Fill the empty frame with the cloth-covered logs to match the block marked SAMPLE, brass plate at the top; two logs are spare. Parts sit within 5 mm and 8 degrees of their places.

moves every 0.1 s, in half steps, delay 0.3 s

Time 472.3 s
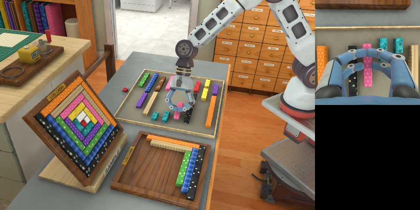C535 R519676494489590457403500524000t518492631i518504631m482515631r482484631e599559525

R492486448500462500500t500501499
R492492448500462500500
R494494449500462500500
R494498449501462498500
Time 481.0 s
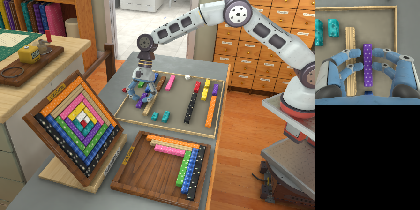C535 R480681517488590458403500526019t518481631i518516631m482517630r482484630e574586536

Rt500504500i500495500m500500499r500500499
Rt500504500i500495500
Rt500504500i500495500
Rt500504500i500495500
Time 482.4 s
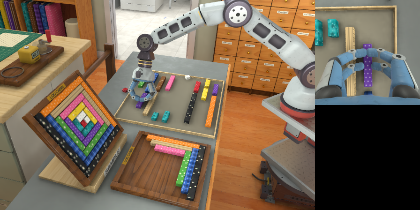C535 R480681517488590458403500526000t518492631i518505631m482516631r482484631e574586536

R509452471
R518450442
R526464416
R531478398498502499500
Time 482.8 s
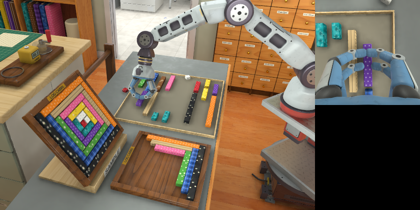C535 R481676516488590458403500526000t518492630i518504630m482516631r482484631e575584535

R533488395
R534496393t500502499i500497498
R534498393
R532498392
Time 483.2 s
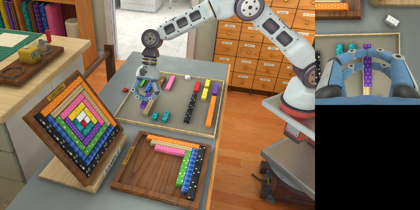C535 R486669499488590458404500527000t518492630i518504630m482516631r482484631e580576528

R532498392
R534500393t500501499
R533500395499502502500i500498498
R533498395
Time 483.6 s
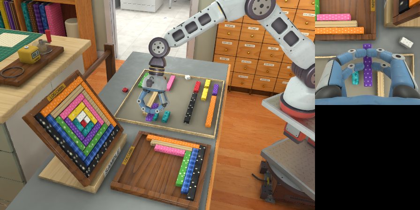C535 R493669477488590458404500527000t518492630i518504630m482516631r482484631e585572517

R532500392
R532500392
R532500392
R533500395
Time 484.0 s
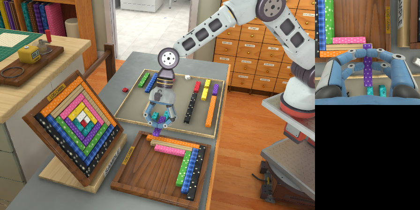C535 R500669455488590458404500528000t518491630i518504630m482516631r482484631e589570507

R533504395
R529508402
R527512414
R517512441
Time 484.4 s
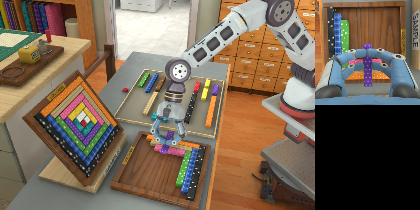C535 R507669433488590458404500528000t518491630i518504630m482516631r482484631e592570497

R509514466
R505512487
R503506495
R501502498
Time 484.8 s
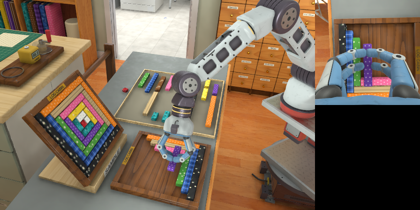C535 R512671418488590458404500528000t518491630i518504630m482516631r482484631e593573488

hold
hold
hold
R500500500500502500500
hold
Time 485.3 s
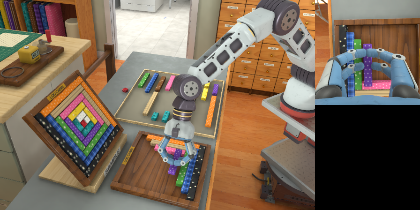C535 R512673417488590458404500528000t518491630i518504630m482516631r482484631e593574487

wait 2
Ri500498499
hold
R503508499
R505518498503500499500
R507524499
R505522498
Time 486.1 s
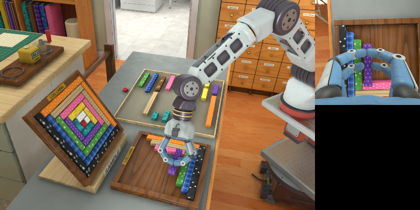C535 R512673417487590458404500529000t518491630i518504630m482516631r482484631e593574487

R504514500
R504508500
R507502504
R507504504
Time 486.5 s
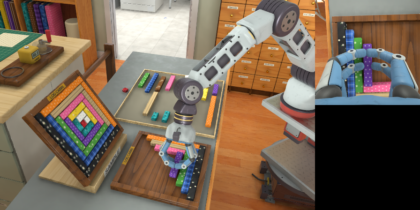C535 R514677417488590459404500529000t518491630i518504630m482516631r482484631e593575486

R505502503
hold
hold
hold
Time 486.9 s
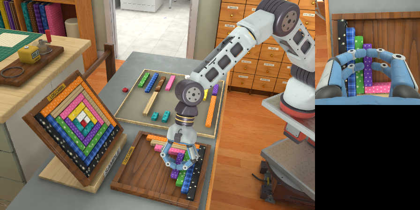C535 R515678417488590459404500529000t518491630i518504630m482516631r482484631e593574486

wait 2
Rt500500499i500499499
R502502501t500495500i500506500m500500499r500499499
R501500503t500486501i500517501m500506500r500493500
R501496503t500483501i500522501m500510500r500489500
R499486502
R502476505
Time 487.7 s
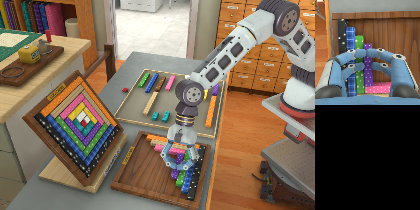C535 R515678417488590459404500529000t518490630i518505630m482517631r482485630e593574486

R509466525
R518460551i500501500
R527468579t500501500
R533478598501500498500i500499500
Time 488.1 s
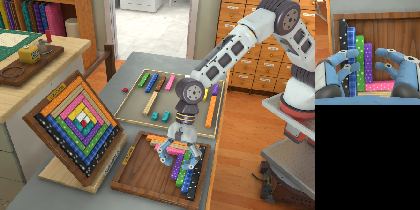C535 R515676418488590459404500529037t518473631i518526631m482526631r482475630e594573487

R535490606
R537494607503498499500
R537500607
R537500607
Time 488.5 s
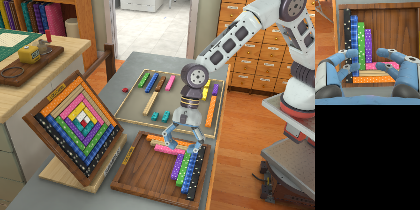C535 R520669432488590459404500529037t518473631i518527631m482527631r482474630e600564496

R537502607
R537500607
R537500607504500497500
R537500607
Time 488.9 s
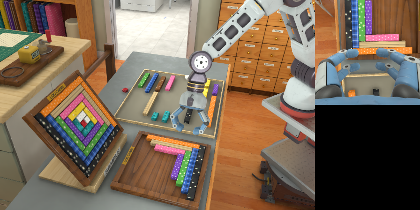C535 R528669457488591459404500528036t518474631i518526631m482527631r482474630e608554509

R537500607
R537500607
R537502607501498498500
R537502607
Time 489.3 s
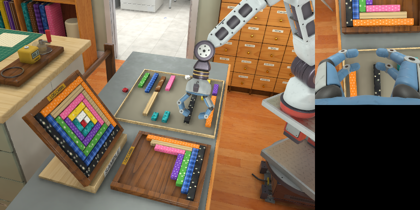C535 R534669476488591460404500528036t518474631i518526631m482527631r482474630e613551517

R535500606503500499500
R537500607504500497500
R537502607
R537500607
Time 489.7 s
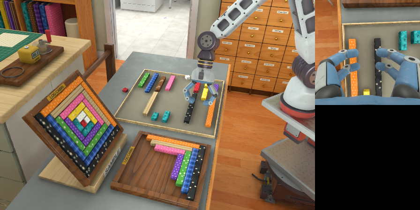C535 R541669498489591460404500527036t518474631i518526631m482527631r482474630e618547526

R538500605
R535502606503498499500
R535504606
R534508603
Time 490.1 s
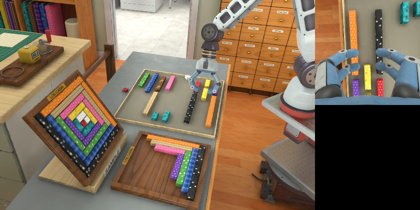C535 R549669523489591461404500527036t518474631i518526631m482527631r482474630e624545536

R533514594
R526518578
R516520550
R509518525
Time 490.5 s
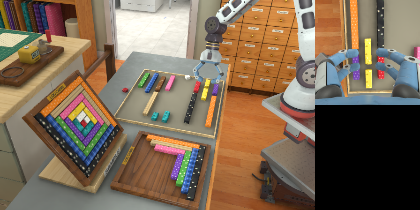C535 R555669542489592461404500527036t518474631i518526631m482527631r482474630e625545542

R504512509503500499500
R502506505
hold
R500502500
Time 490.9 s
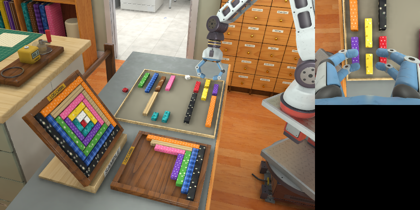C535 R559673554489592461404500527036t518474631i518526631m482527631r482474630e624547547

hold
hold
hold
R495514502t500503500i500496500m500496500r500503500
R491528504t500505500i500495500m500495500r500505500
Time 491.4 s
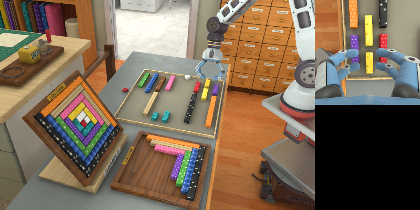C535 R559674554489592462404500527036t518474631i518526631m482527631r482474630e624547548

R494534503i500495500m500495500
R497528501500498500500t500503500i500495500m500495500r500505500
R500518500t500502500i500495500m500495500r500505500
R499508502t500502500i500495500m500495500r500505500
Rt500503500i500495500m500495500r500505500
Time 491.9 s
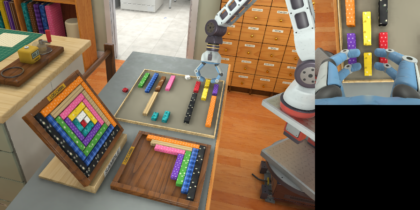C535 R558678555490592462404500527028t518478631i518522631m482522631r482478630e620549550

Rt500504500i500495500m500495500r500505500
Rt500504500i500495500m500495500r500505500
Rt500504500i500495500m500499500r500500499
Rt500504500i500495500m500499499r500500499
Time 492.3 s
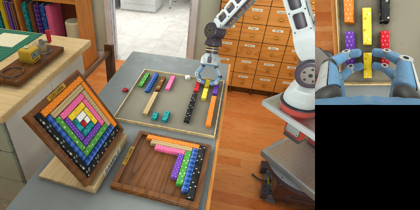C535 R558681555490592462403500526019t518481631i518516631m482517631r482483630e618550551

Rt500504500i500495500
Rt500504500i500495500
Rt500504500i500495500m500500499
Rt500504500
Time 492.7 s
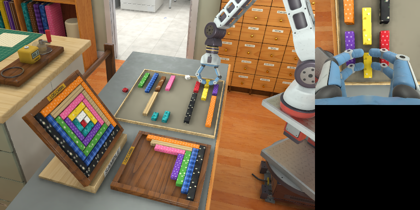C535 R558681555490592462403500526008t518486631i518510631m482516632r482484631e618550551

Rt500504500
Rt500504500
Rt500504499
Rt500501498i500496497m500497499r500503499
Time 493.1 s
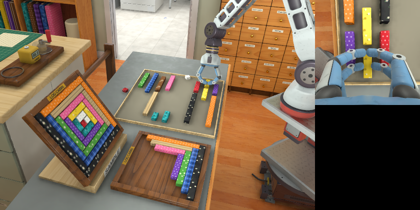C535 R558681555490592462403500526000t518491631i518505631m482516631r482484631e618550551

Ri500495497
Rt500501498i500494497m500495498r500504498
R500490500
R499478497500502500500
R491460484500508500500
R482450463500514500500
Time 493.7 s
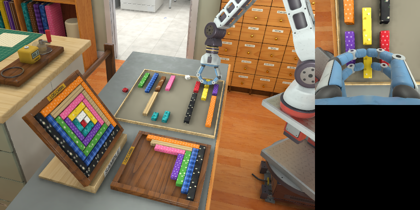C535 R558681555490592462403500526000t518492631i518504631m482516631r482484631e618550551

R468454434500524500500i500496498
R457468412500532500500i500497498
R450482400500538500500
R450492397499538502500t500502499
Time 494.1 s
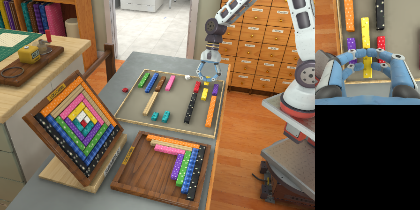C535 R556674552488592463405500531000t518492631i518504631m482515631r482484631e623547546

R448496396499540502500t500501499
R447498398499540502500m500496498
R447498398499540502500
R448500396499540502500
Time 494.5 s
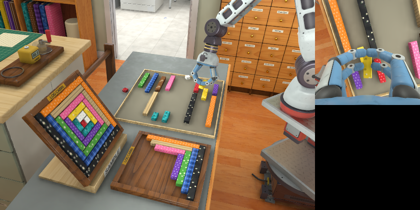C535 R547669532480592467415500553000t518492631i518504631m482515631r482484631e625545537

R449500394499540502500
R450500397499540502500
R449498399499538502500
R450498400498538504500
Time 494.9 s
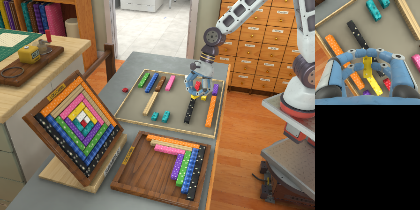C535 R537669511472592474433500574000t518491631i518504631m482515631r482484631e623545527

R453500399499538502500
R453500399497540501500i500498498
R453500399497540501500
R453500399499540502500
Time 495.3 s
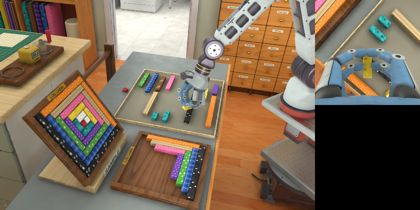C535 R526669491466592483455500589000t518491631i518504631m482515631r482484631e617548517

R451500398499540502500
R451500398499540502500t500501499
R453502399499542502500
R453504399500540500500
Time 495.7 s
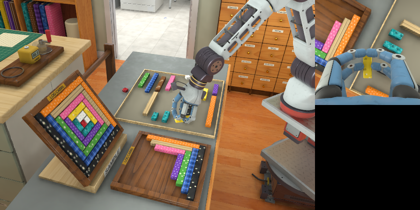C535 R517669470462592493481500598000t518491631i518504630m482515631r482484631e610554505

R456508405500538500500
R462512415499534502500
R472514439499524502500
R483514465499514502500
